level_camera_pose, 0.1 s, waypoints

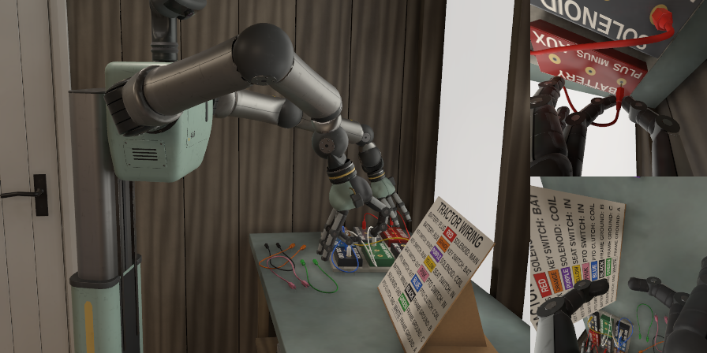R 225 373 1219, 38 93 2, -92 38 -13, 23, tips 0 -21 129, 23 102 129, 0 19 131, -23 102 129. L 446 519 1977, 37 93 4, -28 7 96, 4, tips 0 12 144, 23 -78 145, 0 -9 146, -23 -78 145. Base. Camera 606, 0 19 98, 100 -1 0
R556593555538593502408538487023t500500500i500500500m500500500r500500500 L611630744537593504472507596004t500500500i500500500m500500500r500500500 B500500500

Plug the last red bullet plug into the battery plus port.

R556593555537593503408537486022i500499501 L611631744537593504472507596000t500473484m500539472r500499500
